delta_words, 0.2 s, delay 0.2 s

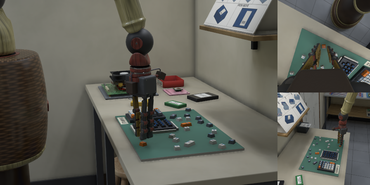R -2 428 1318, 0 100 0, -65 0 76, 25. Base. Camera 483, -1 23 97, 100 3 0

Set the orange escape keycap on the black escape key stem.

R right 1 down 20 away 1 tipaway 0
